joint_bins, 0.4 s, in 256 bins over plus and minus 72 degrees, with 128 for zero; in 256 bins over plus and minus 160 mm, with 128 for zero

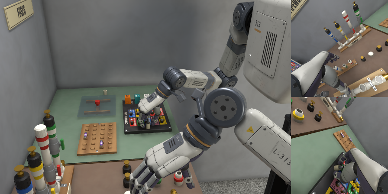R joints -4 27 -19 124 8 -75 13, 441 -204 35, 4 -14 -99, 97 26 0, 14, tips 16 26 124, 15 67 125, 7 44 66, -10 42 59, -22 41 53. L joints 16 53 -11 130 41 -89 37, 471 298 203, 0 1 -100, -100 0 0, 96, tips 15 12 123, 21 -106 124, 4 -106 125, -13 -107 122, -28 -104 102. Torso joints 752. Base. Camera 557 707 629, -10 -88 -46, -99 11 0

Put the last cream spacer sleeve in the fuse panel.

133 129 130 135 133 117 128 39 128 128 128 128 128 128 128 128 132 128 128 131 128 127 131 128 128 128 128 128 128 128 255 128 128 128 128 128 128 128 128 128 128 128 128 128 128 128 128 128 128 128
